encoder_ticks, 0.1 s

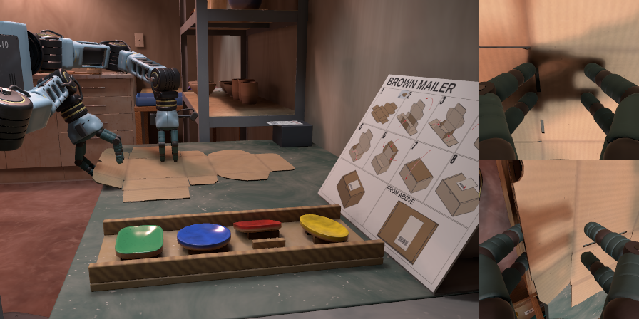R joints 66 -1 -92 114 40 -97 84, 313 130 37, 42 20 -89, 80 39 46, 55, tips 18 -37 131, 19 33 131, -19 33 131, -19 -38 131. L joints 85 83 -98 120 -97 79 -26, 384 344 17, 0 0 -100, 44 -90 0, 49, tips 19 33 131, 19 -32 131, -19 -33 131, -19 33 131. Torso joints 582. Base. Camera 909 -803 306, -25 94 -24, 97 26 0
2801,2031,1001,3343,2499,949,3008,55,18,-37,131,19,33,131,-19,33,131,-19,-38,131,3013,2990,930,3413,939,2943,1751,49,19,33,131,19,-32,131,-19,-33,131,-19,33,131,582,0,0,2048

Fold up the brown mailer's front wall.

2839,2006,1066,3289,2574,934,2958,27,18,-23,129,19,16,127,-19,16,128,-19,-18,128,3005,2990,923,3410,931,2929,1748,48,18,34,131,19,-31,132,-19,-31,132,-19,35,132,581,0,0,2048
